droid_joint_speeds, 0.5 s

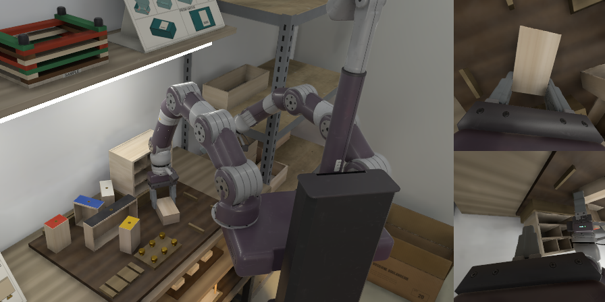R joints -24 54 18 61 -110 -38 73, 569 178 169, 17 71 -69, -97 23 0, 0. L joints 23 50 19 85 -3 35 -8, 418 347 44, -18 -5 -98, -22 98 -1, 59. Torso joints 769. Base. Camera -866 490 1042, 83 -23 -51, -22 -97 8

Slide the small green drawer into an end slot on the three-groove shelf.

[0.00, -0.01, 0.00, 0.00, 0.00, 0.00, -0.01, 1.00, -0.01, -0.14, 0.00, 0.10, 0.00, 0.00, 0.01, 0.47, 0.000, 0.000, 0.000, 0.000]
